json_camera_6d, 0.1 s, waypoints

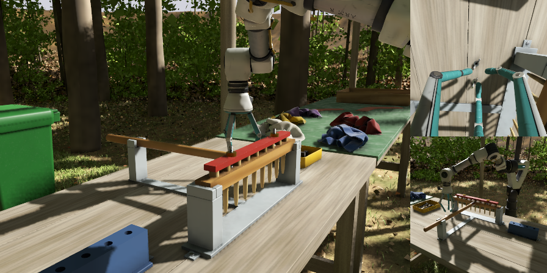R 100 69 1098, 2 98 21, 50 17 -85, 37, tips 0 -25 200, 21 13 199, -22 12 200. Base. Camera 369, -1 -98 -21
{"arm": {"position": [0.100, 0.069, 1.098], "rotation": [0.865, -0.123, 0.486, 0.501, 0.170, -0.848], "gripper": 0.037, "thumb": [0.000, -0.025, 0.200], "index": [0.021, 0.013, 0.199], "middle": [-0.022, 0.012, 0.200]}, "base": [0.000, 0.000, 0.000]}

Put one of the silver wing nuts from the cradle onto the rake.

{"arm": {"position": [0.103, 0.081, 1.120], "rotation": [0.904, -0.102, 0.416, 0.428, 0.184, -0.885], "gripper": 0.037, "thumb": [0.000, -0.025, 0.200], "index": [0.022, 0.013, 0.199], "middle": [-0.022, 0.012, 0.200]}, "base": [0.000, 0.000, 0.000]}
